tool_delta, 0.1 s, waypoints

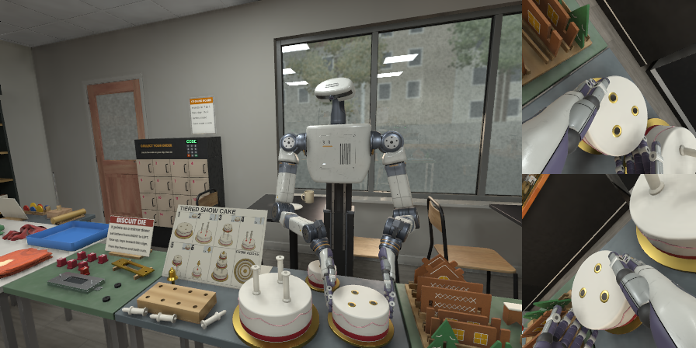R 271 486 783, 78 30 -55, -62 49 -62, 33, tips 55 104 74, 27 147 92, 4 157 98, -18 146 96, -40 121 88. L 295 475 770, -93 35 -9, -30 -62 73, 33, tips 55 -104 74, 27 -147 92, 4 -157 97, -18 -147 95, -40 -123 85. Base. Camera 588, -1 16 99, 100 4 0

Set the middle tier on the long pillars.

R565455484505500500485t500500500i500498500m502490511r500496504l500502497 L551546485495500501482t500500500i501510512m500512513r500505506 B500500500
